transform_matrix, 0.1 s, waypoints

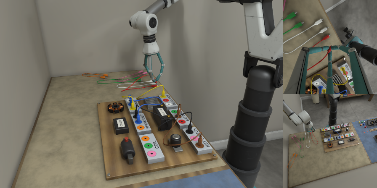R 178 -455 49, -14 5 -99, -20 98 8, 7, tips 0 -10 198, 8 5 199, -9 5 199. Base. Camera 785 384 474, -48 -76 -44, -85 53 0
matrix: -0.971 -0.196 -0.140 0.178 -0.204 0.978 0.050 -0.455 0.127 0.077 -0.989 0.049; gripper: 0.007; thumb: 0.000 -0.010 0.198; index: 0.008 0.005 0.199; middle: -0.009 0.005 0.199
base: 0.000 0.000 0.000

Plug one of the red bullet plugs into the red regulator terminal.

matrix: -0.971 -0.196 -0.141 0.179 -0.204 0.978 0.050 -0.455 0.128 0.077 -0.989 0.051; gripper: 0.000; thumb: 0.000 0.003 0.194; index: -0.009 -0.004 0.192; middle: 0.008 -0.007 0.191
base: 0.000 -0.001 0.000
